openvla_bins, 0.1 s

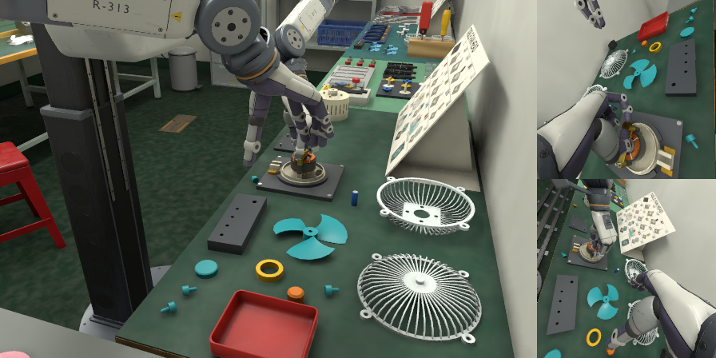R 18 -47 642, 0 88 47, 74 -31 59, 96, tips 15 -12 123, 21 106 124, 4 106 125, -13 107 122, -28 104 102. L 64 -47 898, 3 87 50, -42 -44 79, 0, tips 10 -35 107, 26 -55 107, 7 -44 74, -10 -41 65, -21 -39 59. Base. Camera 459, 0 -88 -48

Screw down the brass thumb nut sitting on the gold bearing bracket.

128 128 128 128 128 128 255 128 128 128 128 128 128 128 128 128 128 128 128 128 128 128 128 128 128 128 128 128 13 128 129 128 128 127 128 128 128 128 128 128 128 128 128 128 128 128 128
